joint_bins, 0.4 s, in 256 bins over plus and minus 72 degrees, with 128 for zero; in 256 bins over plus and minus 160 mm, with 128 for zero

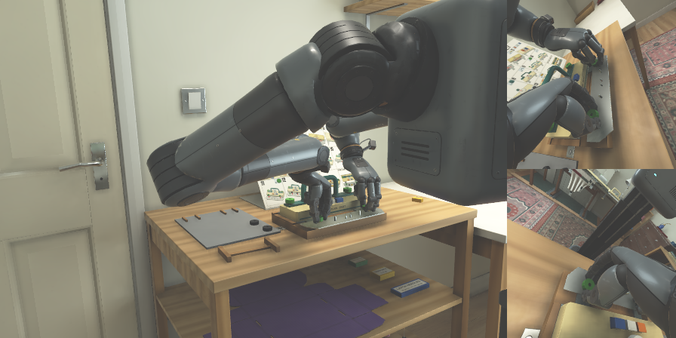R joints 77 25 -79 57 113 -103 -132, 554 -83 49, 0 0 -100, -100 1 0, 21, tips 16 25 123, 25 63 125, 6 63 124, -13 40 67. L joints 31 55 -51 121 49 -54 14, 510 81 48, 1 0 -100, -63 78 0, 16, tips 18 -32 123, 25 -63 124, 6 -66 124, -13 -41 62. Torso joints 676. Base. Camera -394 467 356, 96 -23 -18, -24 -97 -4

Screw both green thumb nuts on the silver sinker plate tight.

119 156 134 158 141 170 195 5 129 144 122 127 119 124 128 120 125 128 128 124 151 122 126 101 200 107 22 1 128 126 126 128 130 127 128 130 127 128 127 125 127 128 128 128
